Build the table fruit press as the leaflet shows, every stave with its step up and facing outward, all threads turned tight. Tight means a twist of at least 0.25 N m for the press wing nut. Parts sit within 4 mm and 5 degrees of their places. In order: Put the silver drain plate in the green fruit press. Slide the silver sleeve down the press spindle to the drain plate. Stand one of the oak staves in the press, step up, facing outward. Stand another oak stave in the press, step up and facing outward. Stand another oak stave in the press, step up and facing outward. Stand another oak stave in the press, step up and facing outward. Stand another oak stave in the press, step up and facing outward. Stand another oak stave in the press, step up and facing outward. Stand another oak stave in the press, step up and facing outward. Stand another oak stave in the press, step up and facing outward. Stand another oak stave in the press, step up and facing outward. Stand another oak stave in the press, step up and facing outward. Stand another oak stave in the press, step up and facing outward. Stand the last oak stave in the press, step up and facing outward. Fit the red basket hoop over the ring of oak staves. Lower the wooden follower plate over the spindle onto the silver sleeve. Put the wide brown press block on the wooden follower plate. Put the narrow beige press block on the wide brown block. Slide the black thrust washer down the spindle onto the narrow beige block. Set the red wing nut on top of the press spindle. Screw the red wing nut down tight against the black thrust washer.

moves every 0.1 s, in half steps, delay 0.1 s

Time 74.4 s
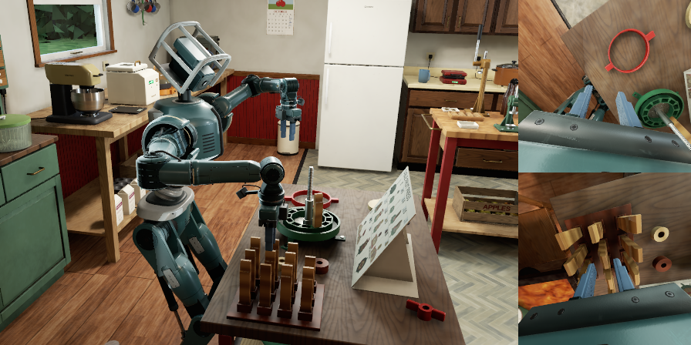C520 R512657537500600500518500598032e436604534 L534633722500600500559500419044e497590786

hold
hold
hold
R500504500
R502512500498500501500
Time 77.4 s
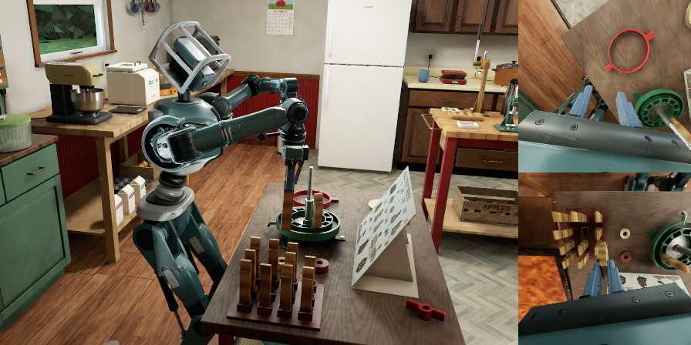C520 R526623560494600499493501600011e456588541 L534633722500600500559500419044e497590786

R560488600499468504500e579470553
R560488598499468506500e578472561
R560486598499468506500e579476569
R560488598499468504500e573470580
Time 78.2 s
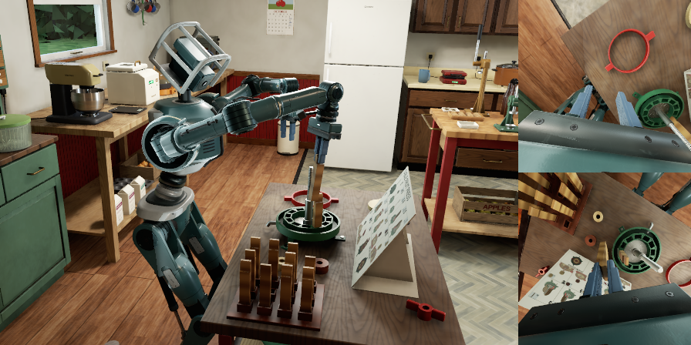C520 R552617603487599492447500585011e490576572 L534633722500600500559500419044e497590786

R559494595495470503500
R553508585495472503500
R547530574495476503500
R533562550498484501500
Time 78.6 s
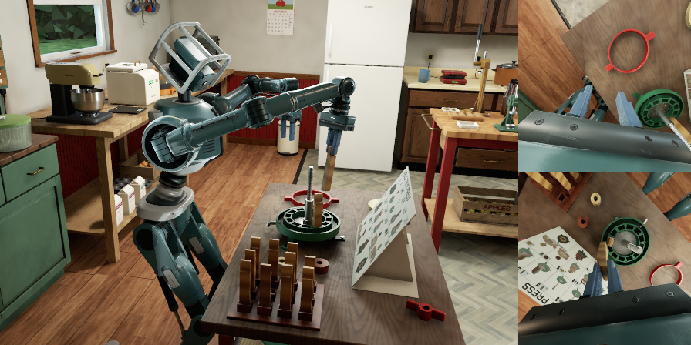C520 R564618623486598487430500571011e502578599 L534633722500600500559500419044e497590786

R520590528498490500500
R512602511500494500500
R506600508
R505578505
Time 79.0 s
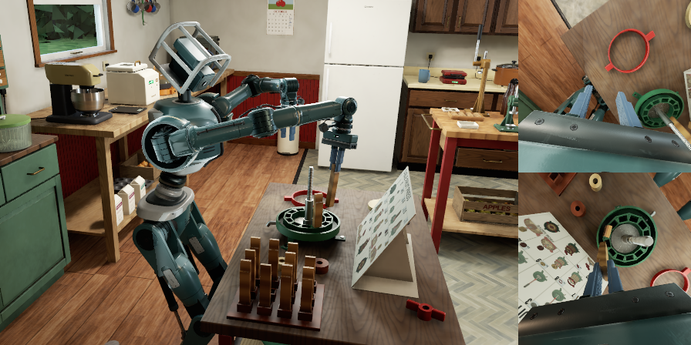C520 R568638629487598485425500566011e506588606 L534633722500600500559500419044e497590786

R503550503
R502522500
R500506500498498500500
hold
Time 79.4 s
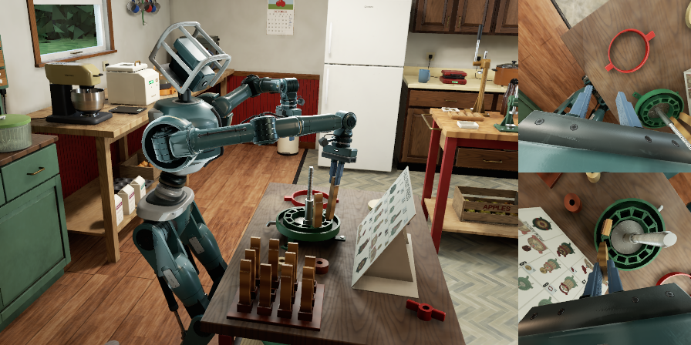C520 R568647630487598485425500566011e508593605 L534633722500600500559500419044e497590786

R500498500500500500500
hold
R500500500
hold
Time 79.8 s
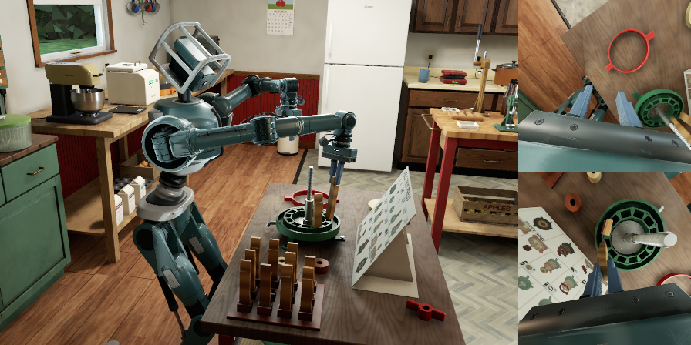C520 R568647630487598485424500565011e508593605 L534633722500600500559500419044e497590786

hold
R496502501
R492506500
R488512499501500502500
R487516501
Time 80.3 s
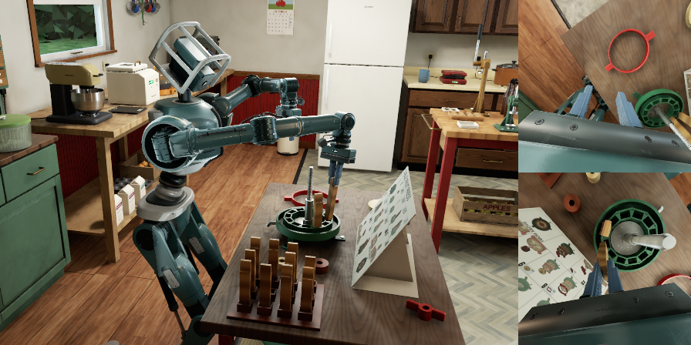C520 R567648630487598485424500565011e508593604 L534633722500600500559500419044e497590786

R491516502
R496514501
R500510502
R501506502502500500500
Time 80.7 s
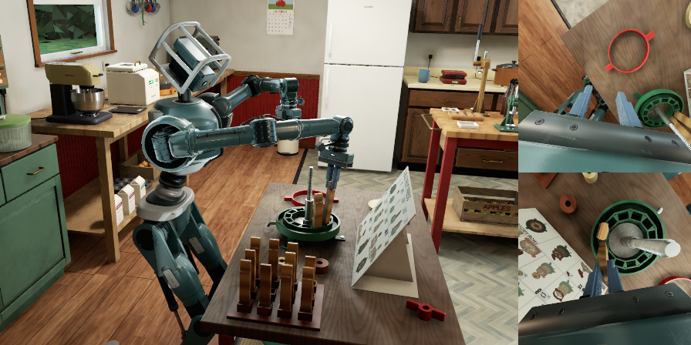C520 R565651630486598485424499565011e507594601 L534633722500600500559500419044e497590786

R500504500505500497500
R497504495508500494500
R492504492511500490500
R489506487513500489500
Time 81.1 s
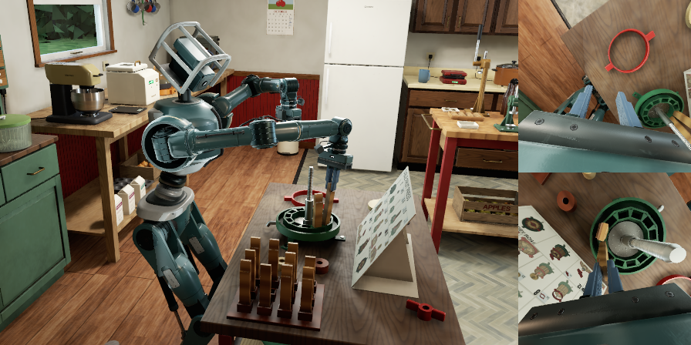C520 R565652629489599489424499566011e507594598 L534633722500600500559500419044e497590786

R487506486515500489500
R487506486513500491500
R490510491508500494500
R491514494505500497500
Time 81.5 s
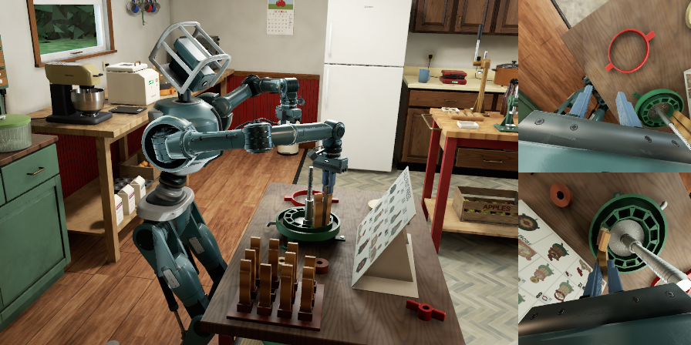C520 R562654627497600498424499565011e503594584 L534633722500600500559500419044e497590786

R495520497504500499500e495502486
R497522497
R498516500
R498512500
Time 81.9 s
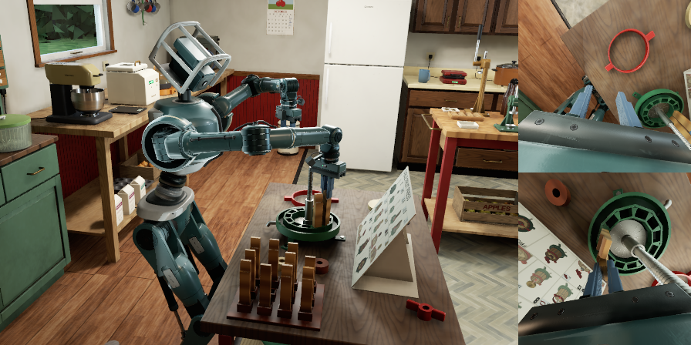C520 R562658626499600501424499566011e502594581 L534633722500600500559500419044e497590786

hold
hold
R500500500
hold
hold
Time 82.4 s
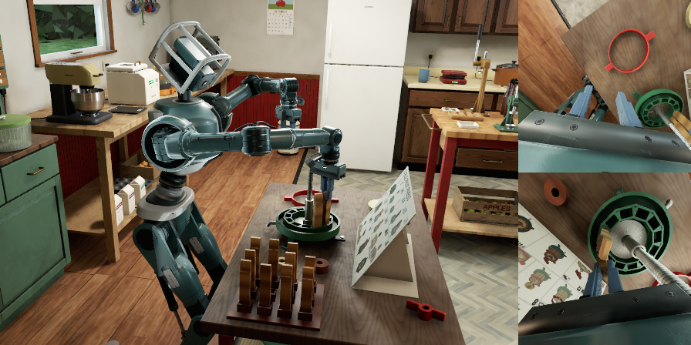C520 R562658626499600501424499565011e502595581 L534633722500600500559500419044e497590786

R500500500500500500500
R500500500500500500521
hold
hold
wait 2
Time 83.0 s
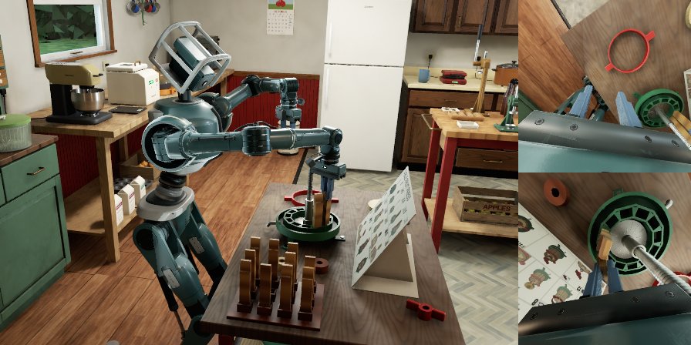C520 R562658626499600501424499565012e502595581 L534633722500600500559500419044e497590786

hold
hold
hold
R498496500
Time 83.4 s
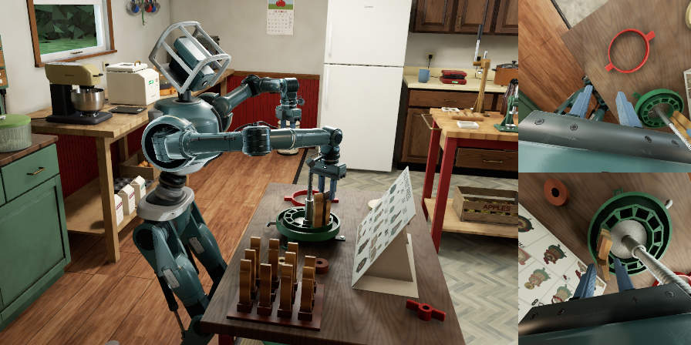C520 R562658626498600501424498565032e502595581 L534633722500600500559500419044e497590786

R498490500
R497480497500502500500
R495466488500504500500
R489460470500510500500
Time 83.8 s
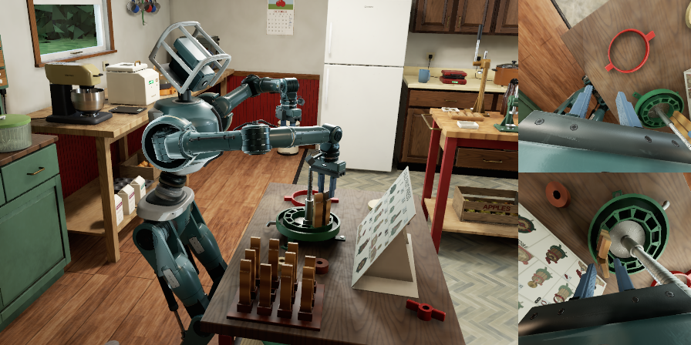C520 R561655625498600501425498566032e502594580 L534633722500600500559500419044e497590786

R476470440500520500500
R464486415500528500500
R458500395500534500500
R456506388500536500500
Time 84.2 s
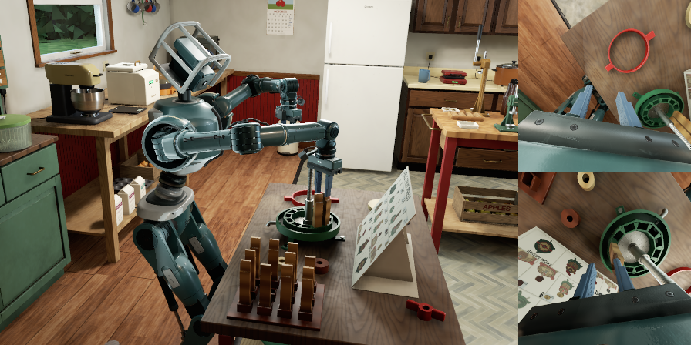C520 R555650611499600500437499578032e495590570 L534633722500600500559500419044e497590786

R453510385500538500500
R453512385500538500500e427504430
R455514384500538500500e427506438
R455512385500538500500e429508447
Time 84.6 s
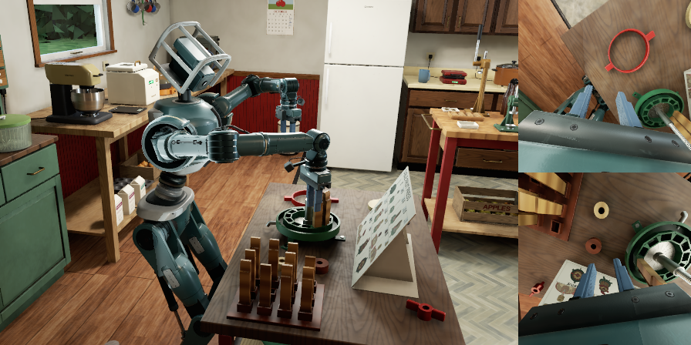C520 R546652585500600500462500592032e480591553 L534633722500600500559500419044e497590786

R453512385500538500500
R455512385500536500500
R455512384500536502500
R455512385500536502500
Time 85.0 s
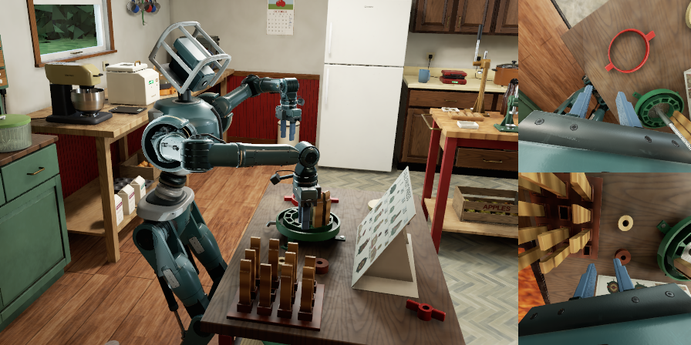C520 R536655560500600500490500599032e464594542 L534633722500600500559500419044e497590786

R456512390500536500500
R462512404498532500500
R472508431498522500500
R484504459500514500500
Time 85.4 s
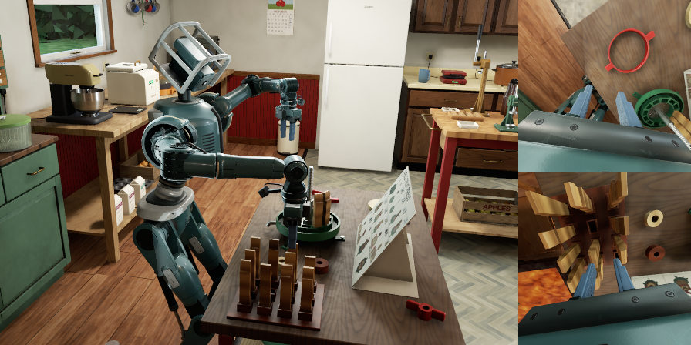C520 R527657538500600500515500599032e452598537 L534633722500600500559500419044e497590786

hold
hold
hold
R500500500
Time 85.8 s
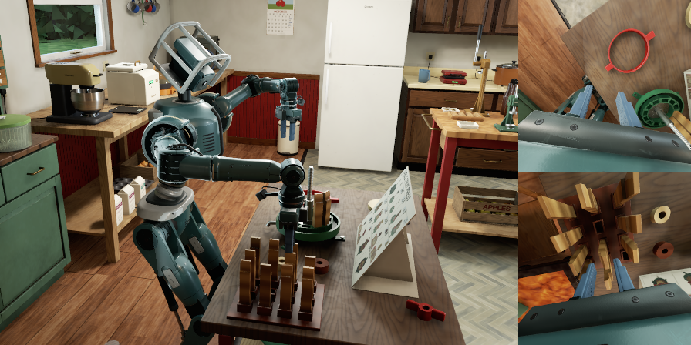C520 R525657534500600500519499598032e449599536 L534633722500600500559500419044e497590786

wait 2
R502504500498500501500
R502510500
R502522500
R500530500e504498501
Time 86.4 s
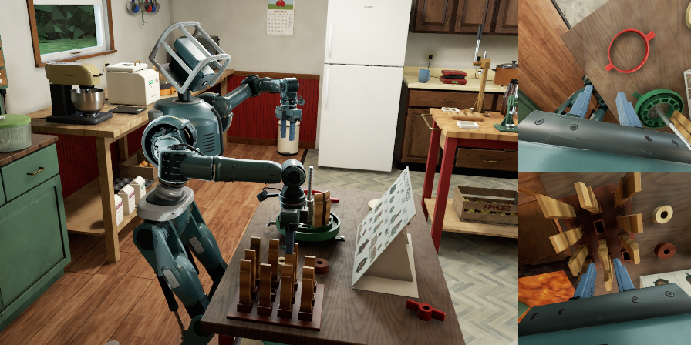C520 R526659534500600499519501598032e450599536 L534633722500600500559500419044e497590786

R500532500e504498501
R502528500e502504500
R500522500e500506500
R500514498498498500468e498504500
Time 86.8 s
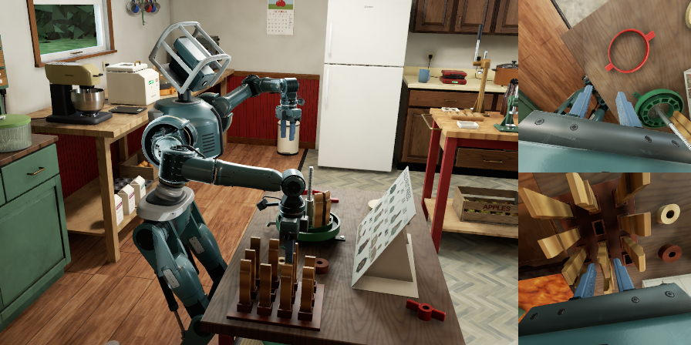C520 R526666534500600499519501598032e451600537 L534633722500600500559500419044e497590786

Re498502500
R500502500500500500500
hold
hold
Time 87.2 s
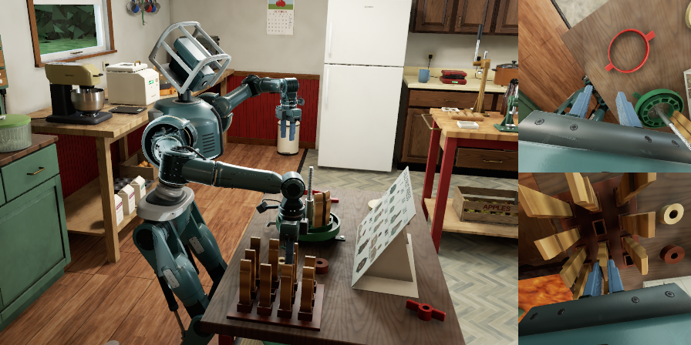C520 R526667534500600499518501598011e451600537 L534633722500600500559500419044e497590786

hold
R500496500
R500484500
R500468502
R501442502
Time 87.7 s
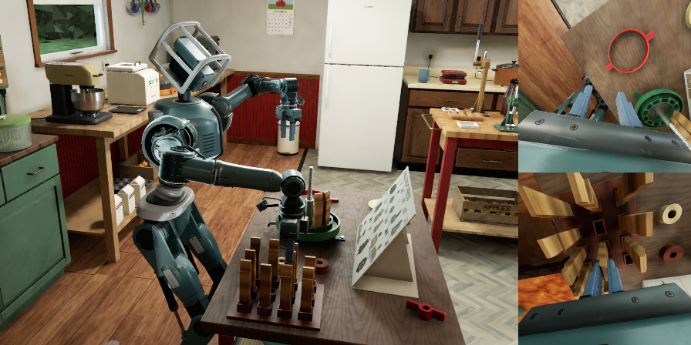C520 R526664534500600499518501598011e451600537 L534633722500600500559500419044e497590786

R501418504
R505402514500496502500
R507394520501490502500
R512388528501488502500
